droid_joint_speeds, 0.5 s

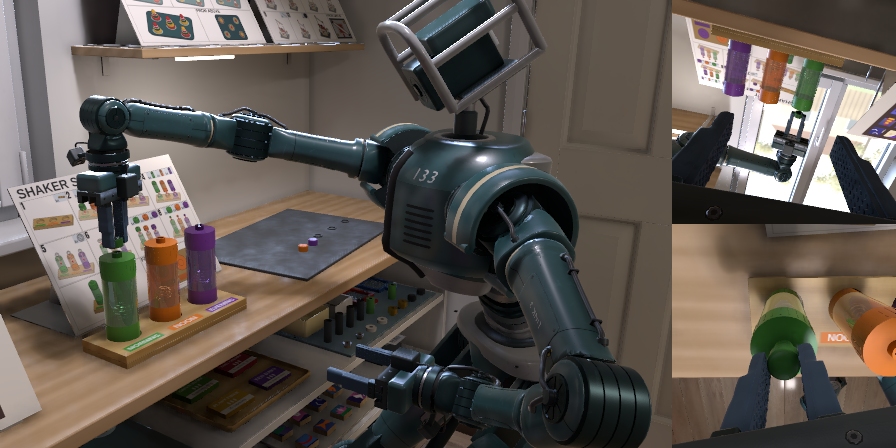R joints 101 14 -86 47 94 -103 69, 603 -139 207, 0 0 -100, -58 -82 0, 24. L joints 46 72 -124 140 -98 -53 -55, 254 108 52, 69 -72 1, 72 69 -1, 78. Torso joints 274. Base. Camera 530 1021 558, -26 -93 -28, -96 26 1

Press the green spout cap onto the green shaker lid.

[0.01, 0.06, -0.02, 0.18, -0.06, 0.06, 0.10, 1.00, 0.00, 0.00, 0.00, 0.00, 0.00, 0.00, 0.00, 0.29, 0.000, 0.000, 0.000, 0.000]
